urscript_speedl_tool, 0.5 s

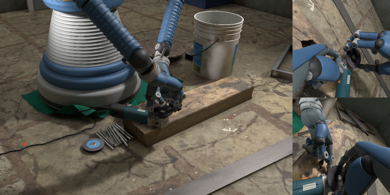R 87 790 1308, -1 100 0, 86 1 51, 92, tips 25 13 198, 42 131 200, 11 130 199, -18 68 90. L 17 801 1405, -65 26 -71, -65 -68 34, 0, tips 55 -124 151, 49 -175 194, 10 -65 103, -18 -60 95. Camera 976, 1 49 87, 100 -1 0

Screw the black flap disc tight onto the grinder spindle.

speedl(in_tool([0.000, 0.001, -0.001, -0.01, -0.01, 0.97]), a=5) # right
rq_move(127) # right
set_thumb([0.002, 0.000, 0.000]) # right
set_index([0.000, 0.000, 0.000]) # right
set_middle([0.000, 0.000, 0.000]) # right
set_ring([0.000, 0.000, 0.000]) # right
speedl(in_tool([0.000, 0.000, 0.000, 0.00, 0.00, 0.00]), a=5) # left
rq_move(255) # left
set_thumb([0.000, 0.000, 0.000]) # left
set_index([0.000, 0.000, 0.000]) # left
set_middle([0.000, 0.000, 0.000]) # left
set_ring([0.000, 0.000, 0.000]) # left
